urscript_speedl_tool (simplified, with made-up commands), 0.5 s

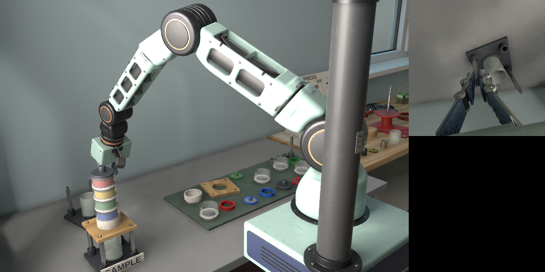R -314 557 1127, -26 93 27, -72 0 -69, 11. Base. Camera 1436, -1 34 94, 100 3 0

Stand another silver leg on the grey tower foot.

speedl(in_tool([0.005, 0.000, 0.011, 0.00, 0.00, 0.00]), a=5)
rq_move(240)
set_base([0.000, 0.000, 0.000])
